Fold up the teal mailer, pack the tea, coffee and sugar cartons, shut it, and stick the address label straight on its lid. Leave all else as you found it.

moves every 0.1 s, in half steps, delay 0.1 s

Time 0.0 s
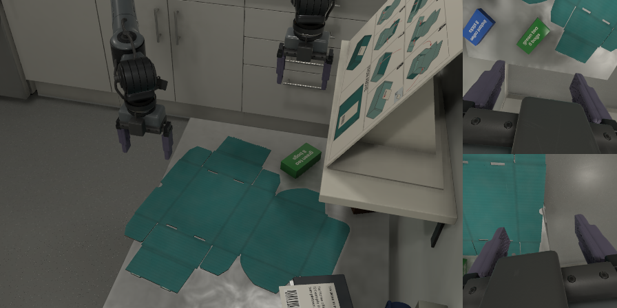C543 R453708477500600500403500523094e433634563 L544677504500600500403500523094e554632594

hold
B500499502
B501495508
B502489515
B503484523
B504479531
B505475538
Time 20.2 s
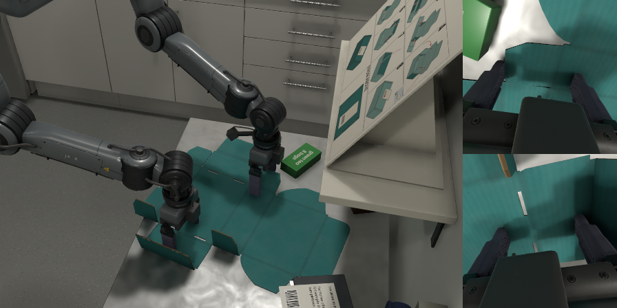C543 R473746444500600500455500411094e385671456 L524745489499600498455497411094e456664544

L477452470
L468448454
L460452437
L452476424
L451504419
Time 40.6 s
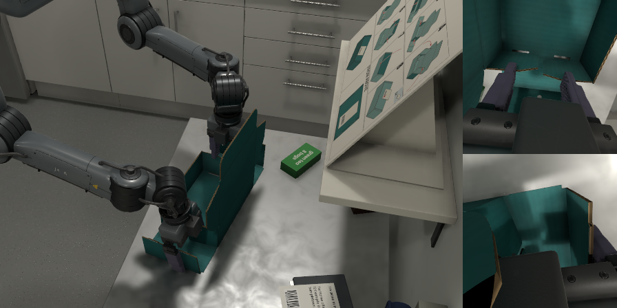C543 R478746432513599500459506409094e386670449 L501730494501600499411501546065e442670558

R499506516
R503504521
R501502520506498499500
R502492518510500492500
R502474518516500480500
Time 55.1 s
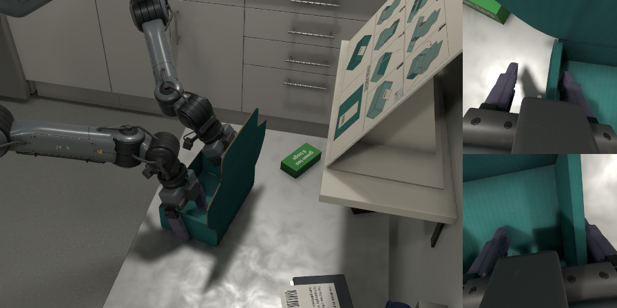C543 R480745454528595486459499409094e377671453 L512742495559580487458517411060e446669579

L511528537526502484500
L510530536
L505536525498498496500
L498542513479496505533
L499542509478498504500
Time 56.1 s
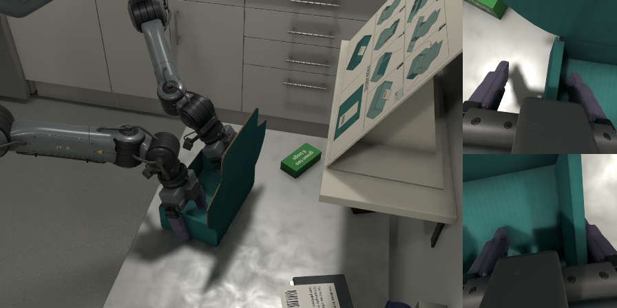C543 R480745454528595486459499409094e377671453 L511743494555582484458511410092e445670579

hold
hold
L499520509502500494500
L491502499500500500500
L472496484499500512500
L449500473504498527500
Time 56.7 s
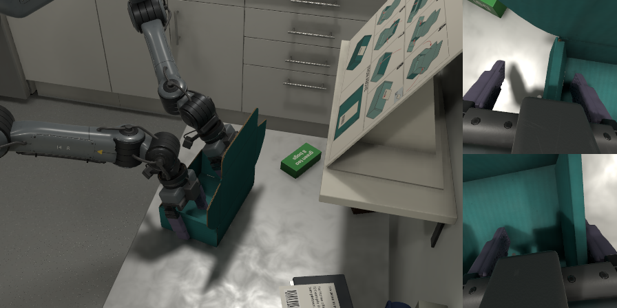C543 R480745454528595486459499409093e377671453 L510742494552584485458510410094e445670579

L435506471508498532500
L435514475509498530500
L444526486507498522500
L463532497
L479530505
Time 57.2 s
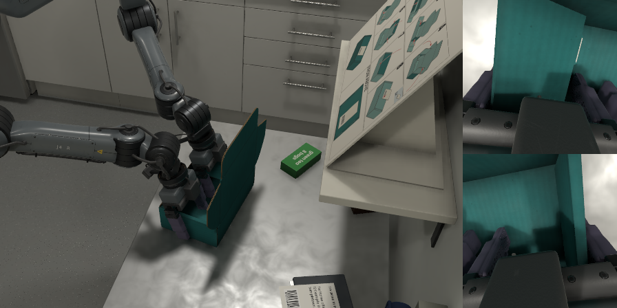C543 R480745454528595486459498409093e377671453 L496745487530595491458505409093e439671569

L479530505
hold
hold
R487506501495502504500
R487484501496504502500
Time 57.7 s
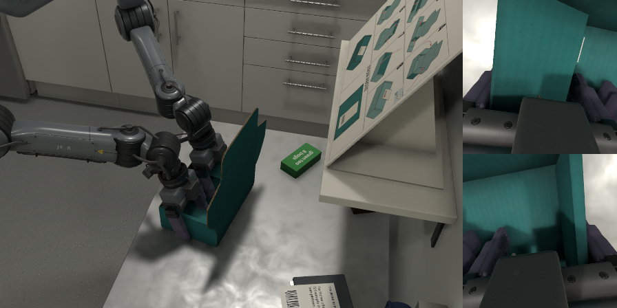C543 R480745454527595486459498409094e377671453 L496745487530595488458502409093e436671570

R484448502497502493500
R483418493497498483461
R478404478498486477500e431492466
R482400462499474473500
R484424438498466467500
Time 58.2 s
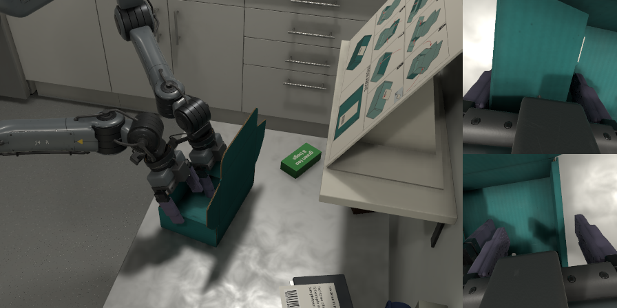C543 R477726452541590487465503406094e367670447 L496745487530595488459501409093e436671569

R483456421497462464500
R481472410499460463500e450488492
R486472396497452457500e467480427
R495472386497446454500
R514476386500444454500
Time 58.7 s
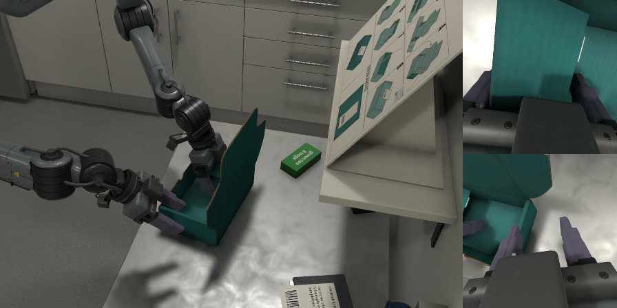C543 R475713425574566512512505401055e350666439 L496745487530595488459501409093e436671569

R544480399502452458500
R584486433501476474500
R600496481500494493500
R575502524
R527502545
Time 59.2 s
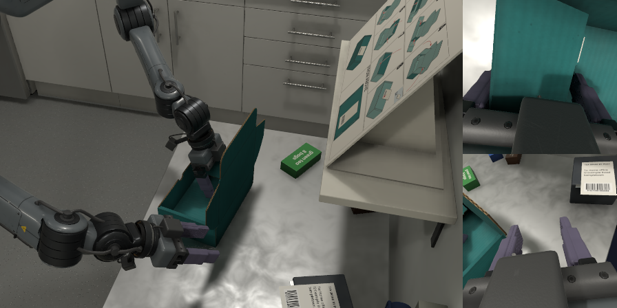C543 R494710411581550530535500406055e369663422 L495745487530595488458501409094e436671569

R468504551
R435502550
R439504558
R462502564
R482502565
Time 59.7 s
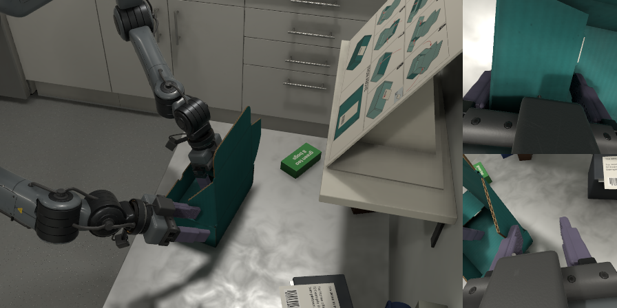C543 R486710425581550529534500406055e361665430 L495745487530595488458501409094e436671569

R501502566
R525500563
R542500552
R551500535
R553502519
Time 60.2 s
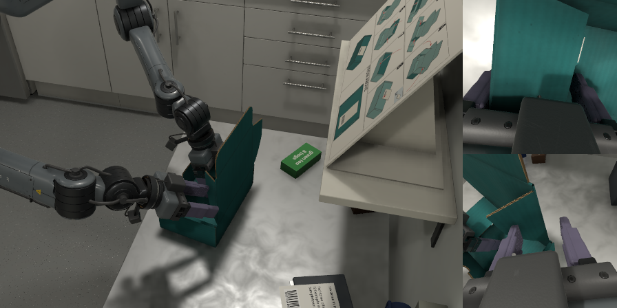C543 R493710441581550530534500406055e362668438 L495745487530595488458501409094e436671569

R552502499
R543502490
R524500490
R491502496
R435502504
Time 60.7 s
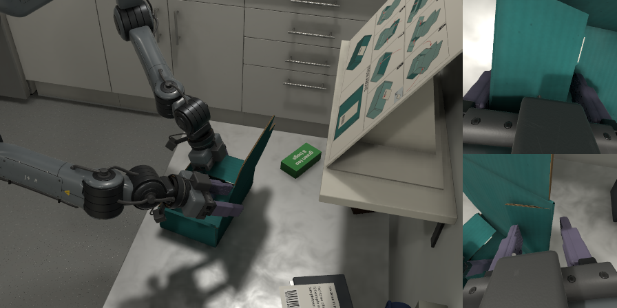C543 R504710440581550530534500406055e374668437 L495745487530595488458501409094e436671569

R388506512
R373514520
R392520531500508507460 L486520507
R442528540500530529460 L489504509507502500500
R483536546502550547460 L493480514504502501500
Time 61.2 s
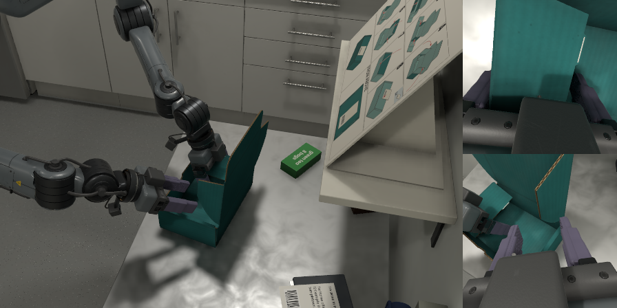C543 R477714447578558521524503403055e348667447 L494745487529595488458501409094e436671570

R501538544502556550500 L499450516499500494500
R505540535502552550460e545512555 L504428512491500489461
R505548525501552552466e572514493 L505416518486512485500
R504556515500556553500e602514463 L515404524482524483500e483488583
R505564511501544542500e596508476 L535418538480532479500e445486574
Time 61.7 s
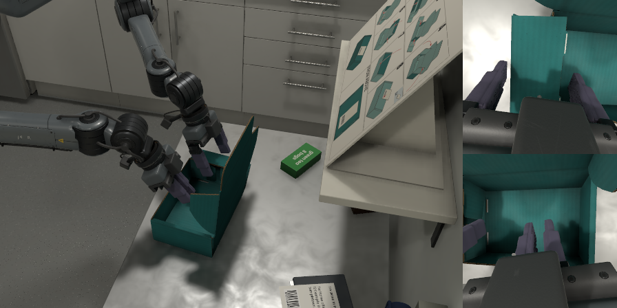C543 R478725455549587493476505403015e358670458 L494728491535591478453497412082e436671581

R509568508500524524500 L551448554477536477500e415486554
R504570505498512513500 L550470562474538475500e439482558
R502560504498506506500 L563474571470542473500e500472579
R506548502 L583470578468550469500
R503540499 L599472564464556468500
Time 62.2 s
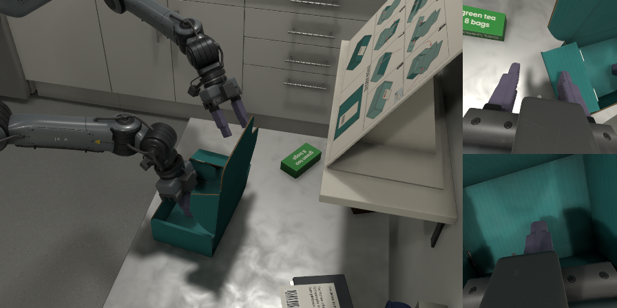C543 R479744457531594485458499409000e376671458 L512714510540569439419495441055e428663605

R493534500 L603478543462554470500
R491526499 L575484524476534479500
L530492513491512492500
hold
hold
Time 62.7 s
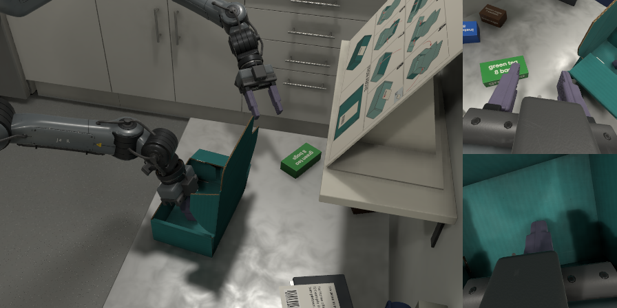C543 R480745457532594485458500409000e376671459 L527711516530550419406500466055e444659611

L499500502500500500500
hold
L505500479500498500500
L519498426500490500500
L521496391498486499500
L505496407
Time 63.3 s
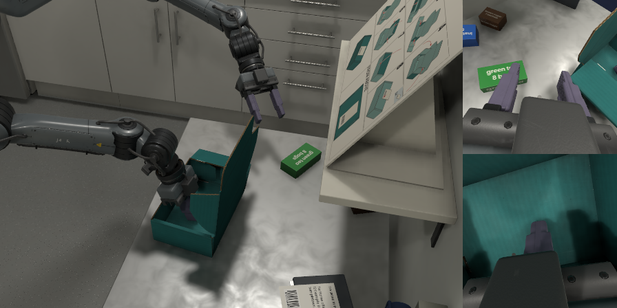C543 R480745457532594485458500409000e376671459 L529711509532550420407500463055e446662606

L477500448
L443500488
L420502508
L418502500
L430502479
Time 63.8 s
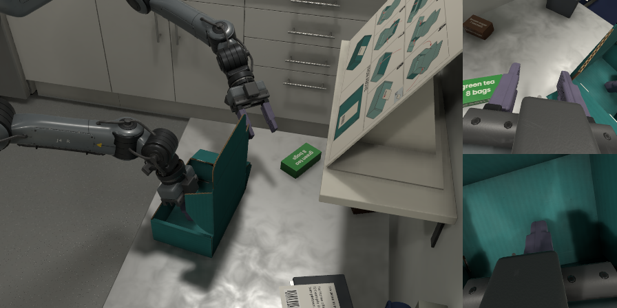C543 R480745457531594485458500409000e376671459 L520710496535550421409500459055e439665600

L441500462
L455500448
L478500437
L497500433
L514502440
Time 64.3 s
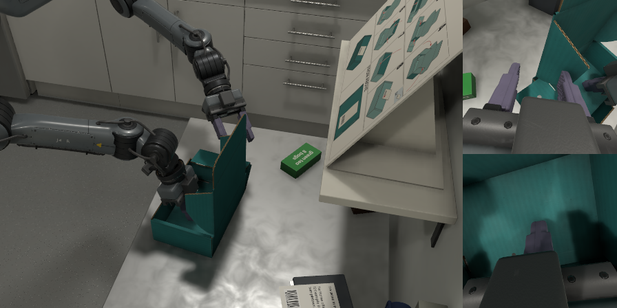C543 R480745457532594485458500409000e376671459 L508710485535550421409500459055e430667595

L528500451
L540500466
L537500477
L524500490
L495502511
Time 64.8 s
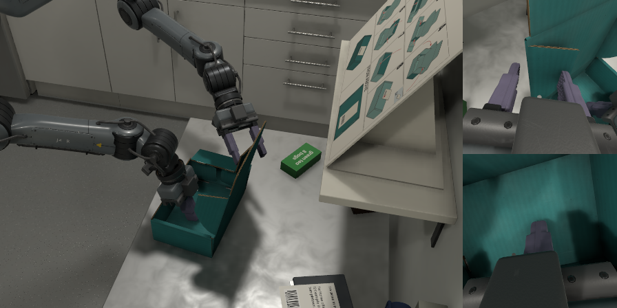C543 R480745457532594485458500409000e376671459 L515710472535549420409500460055e439670584

L448502545
R486520488 L411506570e416488567
R478506458 L398512573
R467474439 L413512572503492502500
R468422459 L456506586509476508500
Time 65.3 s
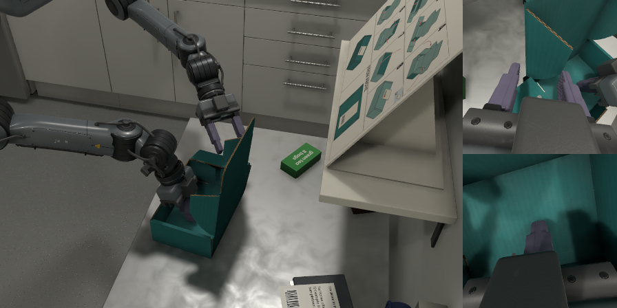C543 R478745455531594486458500409000e374672458 L501711485535550421409500459055e425667596

R472388491499500497500 L497498609514464515511
R461392490497500493500 L514496623516458516500
R437412465493502488540 L509498619516458516500
R414442437492504483540 L505498614516456516500
R406464425490504479540 L508498617518456517500
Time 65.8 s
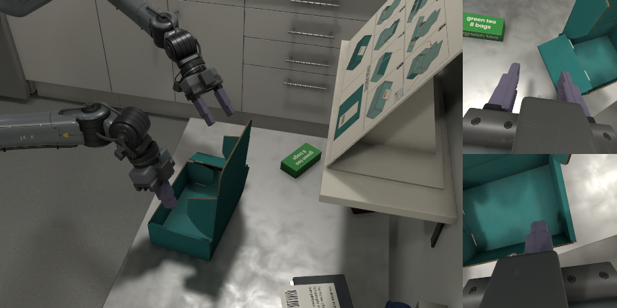C543 R466720446535592483457500410000e358669447 L497711515550564442426497432061e405658608

R401472421487504477540e361446510 L510498620519456515500
R403472418487504477540e366432501 L509496600515464513500
R403470415487504477538e376418491 L504500551507480507500
R421476432490502479500
R459488465 L503502499
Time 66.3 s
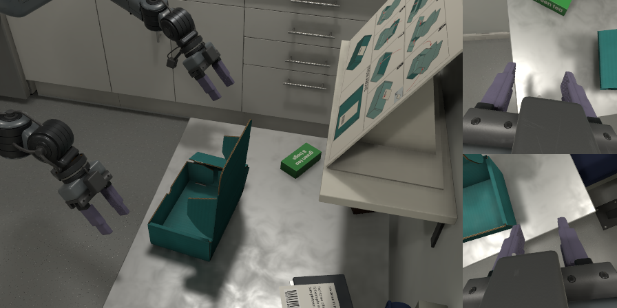C543 R439711424553580472453500412057e321653448 L498710541557576469453500412066e395652611

L503500499
R504500501
hold
hold
hold
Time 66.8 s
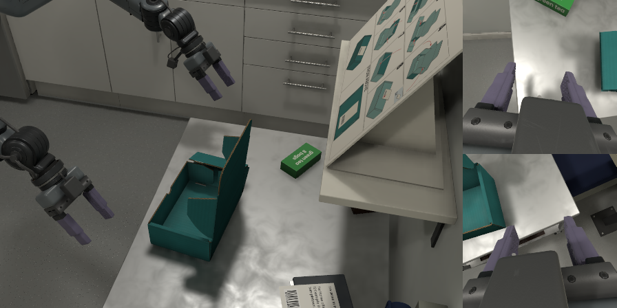C543 R434710419557577470453500412066e315647446 L499710541557576470453500411066e395652610

R502502501 L503500499
L503500495
R501502498
L501500498
hold
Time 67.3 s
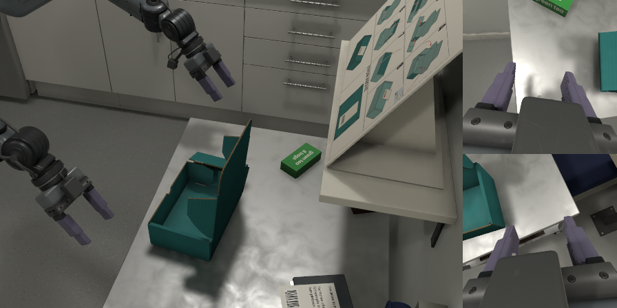C543 R434710419557577470453500412066e315647446 L499710540557576470453500412066e396653610

hold
R540504527503496509460 L497508472486498507500
R578510555508492520460 L496516442470496516500
R597508563512492522460 L503516432466494518500
R593510563510492524460 L497516430465494520500
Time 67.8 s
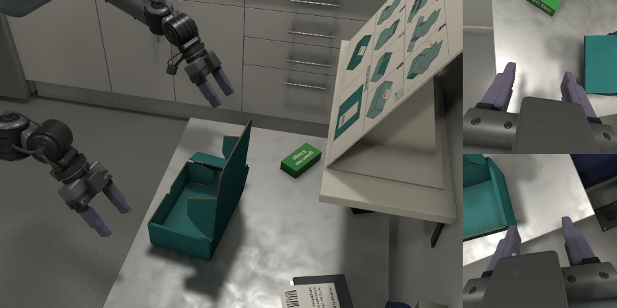C543 R445711427550583475457499410053e324655447 L499712532552575460456484412066e397655608

R587516561510490524460 L490520428465496520500
R588522559510490521469 L494518433465496520500
R583538556508492517500 L496518435463496519500
R572558544505494513500 L495520432464496517500
R547582527504498508500 L497524433469496518500
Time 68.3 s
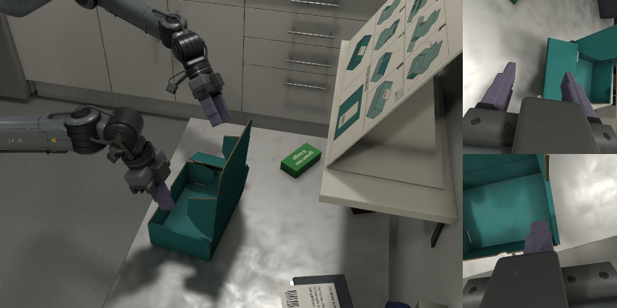C543 R471721444533593487464499407000e362670449 L497718511541565436468445423066e404663596

R524596511 L504530437473496515500
R506588494 L509538443484498509500
R495570482 L512540450
R491550477 L509524470
R491538482 L503508492
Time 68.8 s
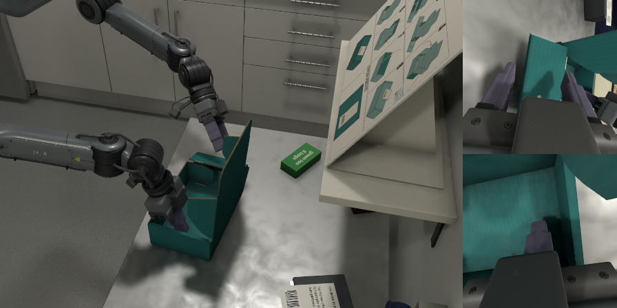C543 R474741443532594487464500407000e368671451 L499726497537559429474433431066e410667587

R490536493
R489534498
R491528499
hold
hold
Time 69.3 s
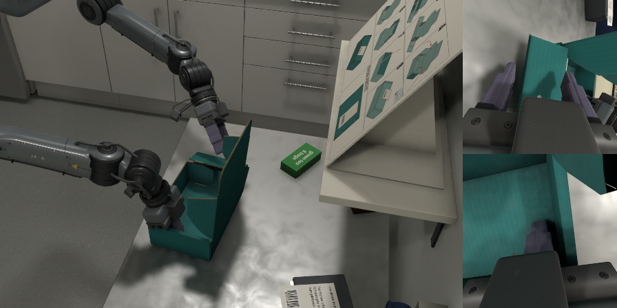C543 R473745441533594488464500407000e367671452 L499727497537560429474433430066e411667586

hold
hold
L498498503
L497498505
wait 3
L498512489
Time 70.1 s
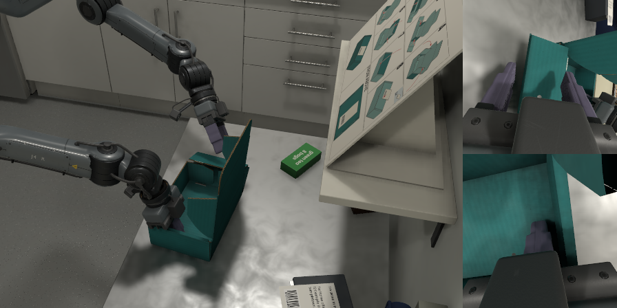C543 R473745441533594488464500407000e367671452 L499726497537560429474433430066e410667587

L497524479498498499500
L498530482
L500526490500500500494
L498512489506500499500
L493498481512500496500
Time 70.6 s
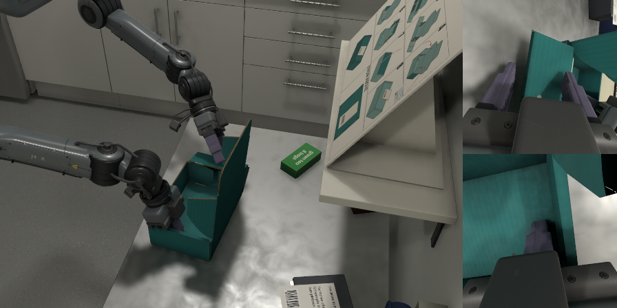C543 R473745441533594488464500407000e367671452 L499732493538559429474433430066e412668583

L492490476516500494500
L494486477520500492500
L495488475522500493500
L495488472522498493500
L495490468523498491500
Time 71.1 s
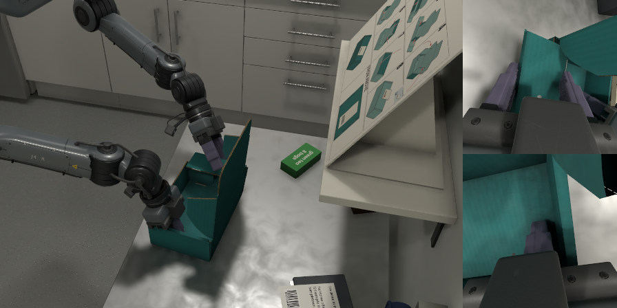C543 R473745441533594488464500407000e367671452 L498730486542568440470448420060e409668578

L495494468526500491500
L497500469531500490500
L498506474536500486500
L498518482546500483500
L500526493551500481500
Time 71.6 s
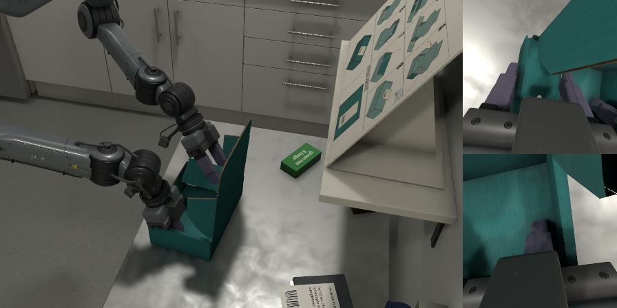C543 R473745441533594488464500407000e367671452 L497730478551578463466478409060e413670569

L504528505535500487500
L507528519
L511530527
L515526527
L520522531506500499500
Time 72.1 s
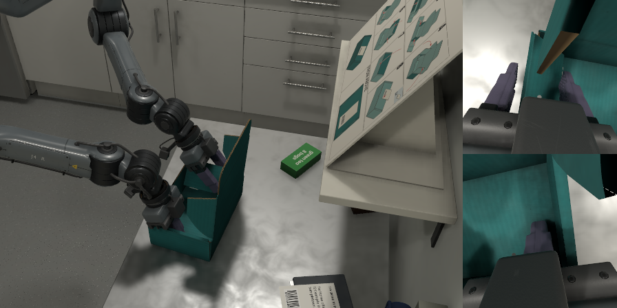C543 R473745441533594488464501407000e367671452 L498737481556580478465499406060e421671562

L519516530509500497500
L518512527508500496500
L515508527509500497500
L513502523512500496500
L510500521516498494500
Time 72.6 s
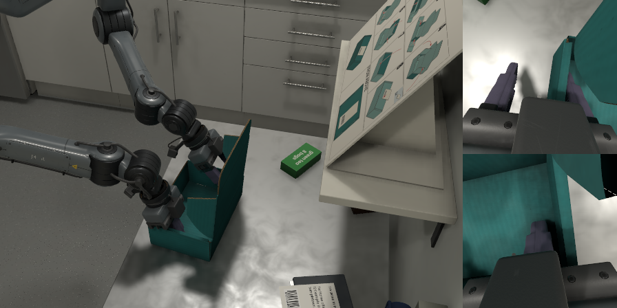C543 R473745441533594488464501407000e367671452 L503740487558580484465507407061e423671564

L510500524517498492500
L512504525519498493500
L511514527520496492500
L510524531520496492500
L510530536522496493500
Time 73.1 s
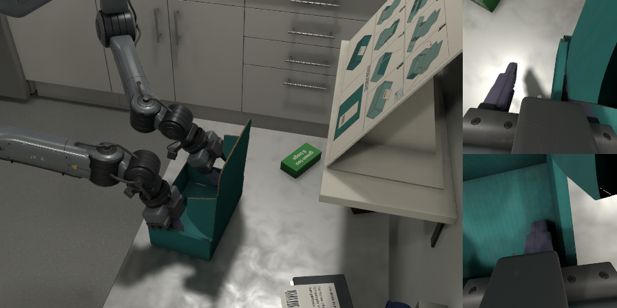C543 R473745441533594488465501406000e367671452 L503740487563578494465521409062e427671559

L509534537523496491500
L509532540520496492500
L508532539513496495500
L506534533501494498500
L505536528491494503500
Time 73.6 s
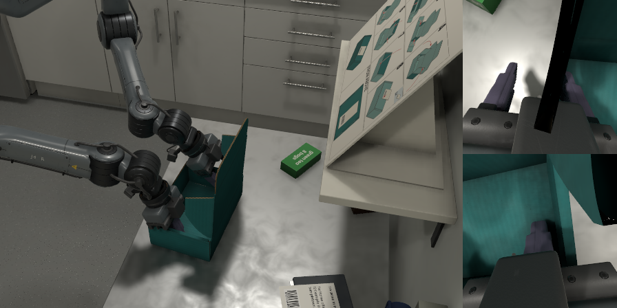C543 R473745441533594489465501406000e367671452 L503741487563578496464524410062e427670557

L503536521489496502500
L503534517490498500500
L503530517495500497500
L505528518500502493534
L507526519
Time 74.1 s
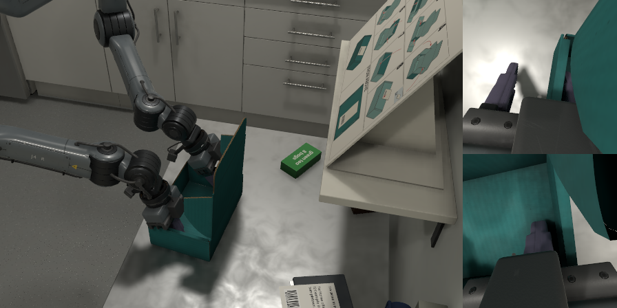C543 R473745441533594488465501406000e367671452 L503743486557581489466511407060e425671560

L507526519
hold
hold
hold
hold
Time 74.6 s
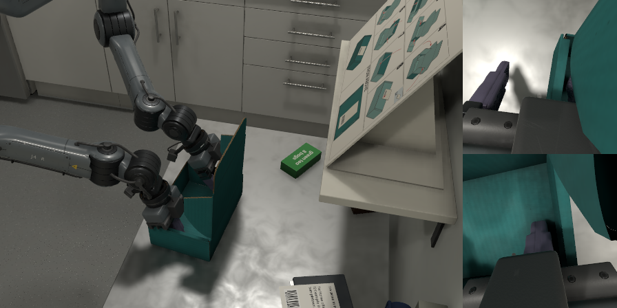C543 R473745441533594488465501406000e367671452 L502743486557581489466511407090e425671560

hold
L506522516
L503504509496500492500
R491528499499500502500 L500484500489500495500
L499482497491502496500
hold
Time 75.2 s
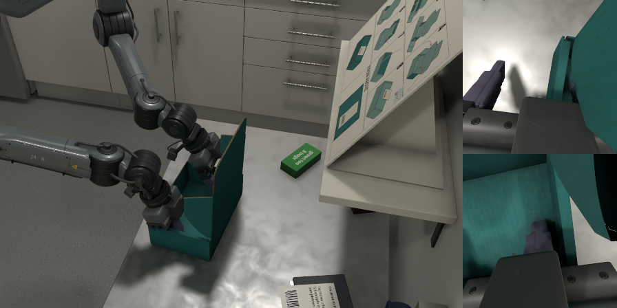C543 R473745441533594488465501406000e367671452 L503741486557581487466508406094e424671561

hold
hold
hold
hold
L497504501
